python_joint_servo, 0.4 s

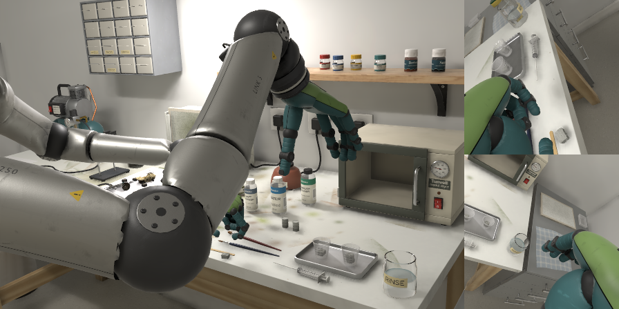R joints 71 16 -52 89 48 -88 29, 620 0 321, 0 0 -100, 90 45 0, 96, tips 15 -12 123, 21 106 124, 4 106 125, -13 107 122, -28 104 102. L joints 18 57 -31 97 67 -49 -15, 516 333 47, 0 1 -100, -82 57 0, 19, tips 17 -23 107, 17 -70 108, 6 -44 74, -10 -40 66, -21 -39 60. Camera 385 -725 548, 14 95 -27, 98 -16 -6
right.servo_j([1.232, 0.274, -0.915, 1.551, 0.835, -1.537, 0.513])
right.gripper.move(0.096)
right.move_thumb(0.015, -0.012, 0.123)
right.move_index(0.021, 0.106, 0.124)
right.move_middle(0.004, 0.106, 0.125)
right.move_ring(-0.013, 0.107, 0.122)
right.move_little(-0.028, 0.104, 0.102)
left.servo_j([0.323, 1.002, -0.548, 1.700, 1.169, -0.863, -0.270])
left.gripper.move(0.019)
left.move_thumb(0.017, -0.023, 0.107)
left.move_index(0.017, -0.070, 0.108)
left.move_middle(0.006, -0.044, 0.074)
left.move_ring(-0.010, -0.040, 0.066)
left.move_little(-0.021, -0.039, 0.060)

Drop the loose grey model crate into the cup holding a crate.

left.servo_j([0.306, 0.987, -0.556, 1.673, 1.165, -0.837, -0.292])
left.move_index(0.016, -0.070, 0.108)
left.move_ring(-0.010, -0.040, 0.065)
left.move_little(-0.021, -0.039, 0.059)
